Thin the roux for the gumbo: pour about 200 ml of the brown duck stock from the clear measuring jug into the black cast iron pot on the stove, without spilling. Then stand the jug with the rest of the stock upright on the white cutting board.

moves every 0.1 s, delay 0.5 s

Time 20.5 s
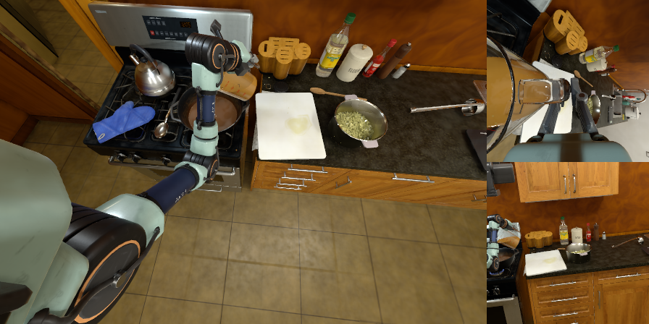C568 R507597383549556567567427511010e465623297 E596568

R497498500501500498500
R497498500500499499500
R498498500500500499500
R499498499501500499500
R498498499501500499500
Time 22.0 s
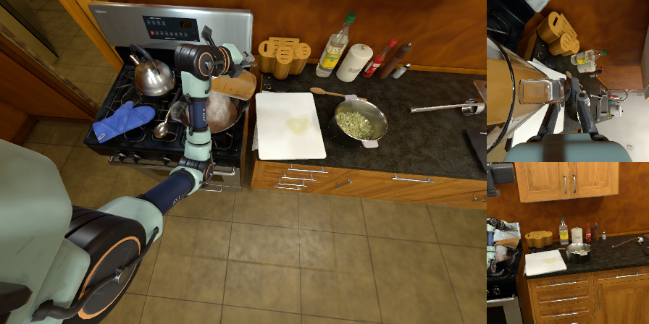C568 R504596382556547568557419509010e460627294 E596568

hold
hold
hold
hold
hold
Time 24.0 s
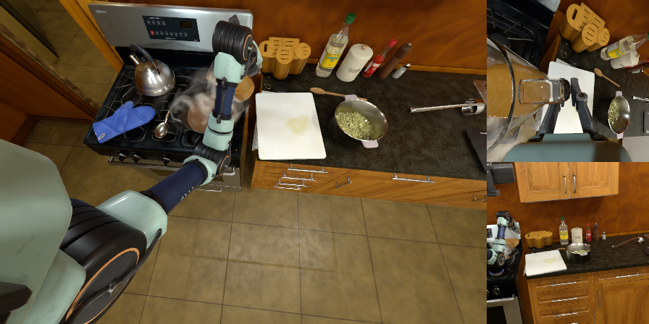C568 R511602383527572564587454515010e474618300 E596568

R499501500499500504500
R500501500
R500500500500500502500
hold
R500498500500500502500
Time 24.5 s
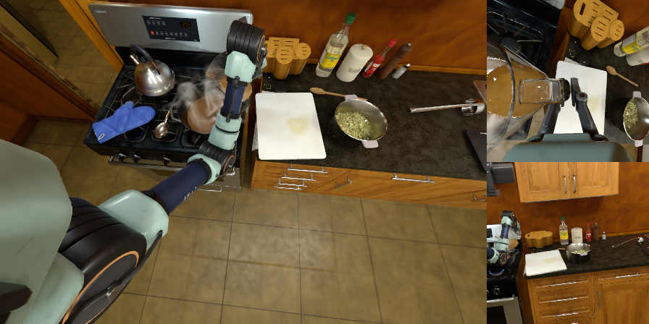C568 R512605383518576562593465515010e478616300 E596568

hold
hold
hold
R504499498
R510498497500501502500
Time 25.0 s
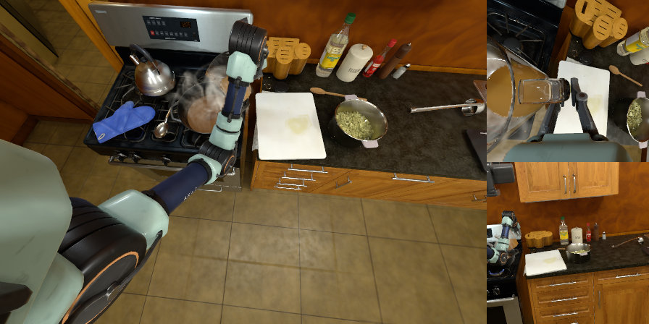C568 R511606383516577562593468516010e478616300 E596568

R519498494500502503500
R527497492499502504500
R536498488499503507500
R543498486499505510500
R548500485499506512500
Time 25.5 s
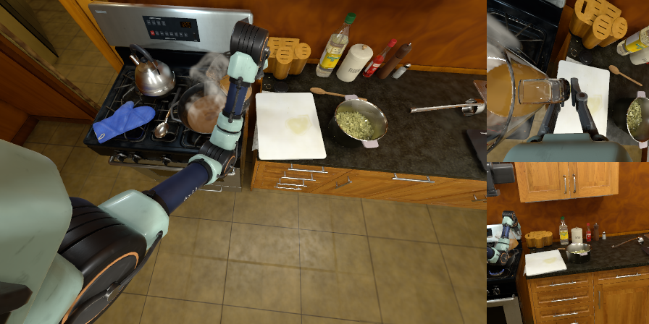C568 R513606383516577561594468515010e479616300 E596568

R548502485499507514500
R547505485500508516500
R547508485500509516500
R547514484500510513500
R546519485501511509500
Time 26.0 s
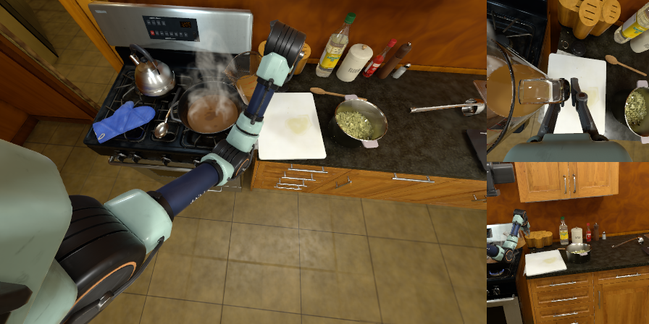C568 R531606377511580559597480510010e489612298 E596568

R543526486500512505500
R538532488500512502500
R531540490500512501500
R524543492500512501500
R517544494500511501500
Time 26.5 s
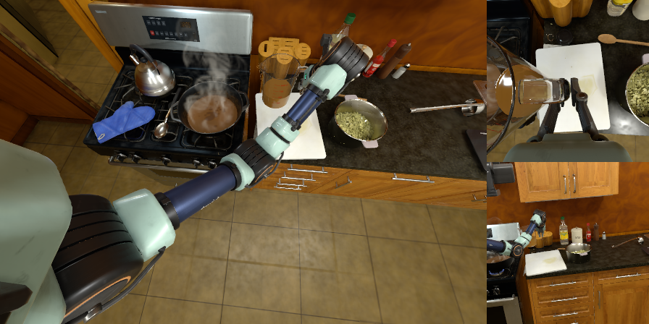C568 R554611370500581558600503496010e505603292 E596568

R511540496500509501500
R505534498501505501500
R502526500501502501500
R500518500
R499511501
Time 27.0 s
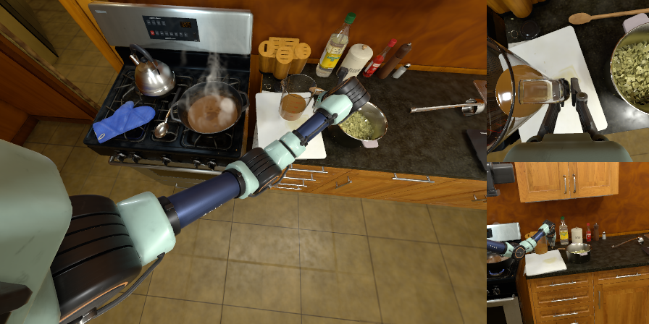C568 R575633363512581557596506471010e509604286 E596568

R499508501
R499506500
R499503500
hold
hold
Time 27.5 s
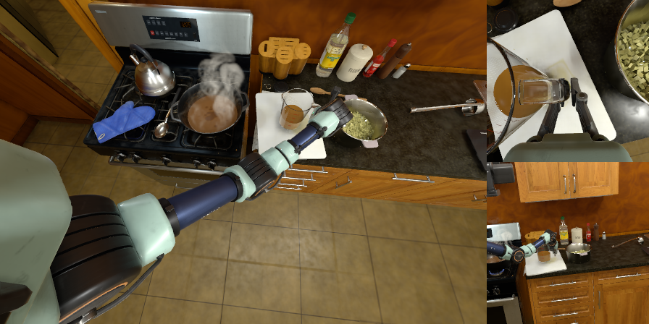C568 R578648362516581556593506464010e507608285 E596568

R500499500
hold
hold
hold
hold
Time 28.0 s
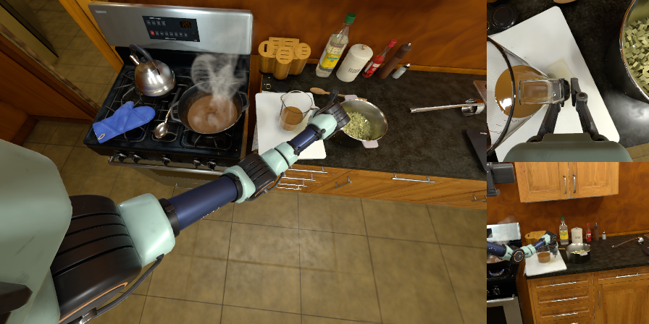C568 R577651362516581557593506465010e507609284 E596568

hold
hold
hold
hold
R500500500500500500522
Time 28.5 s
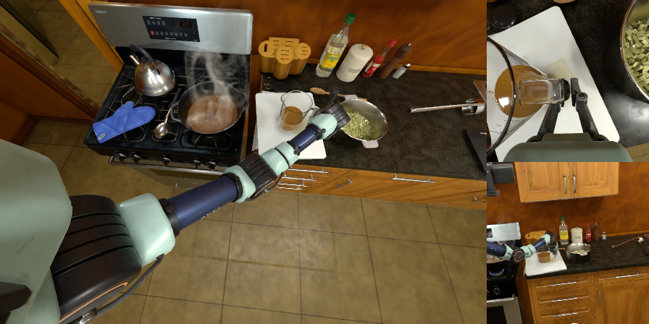C568 R577651362516581556593506465010e507608284 E596568

hold
hold
hold
hold
hold
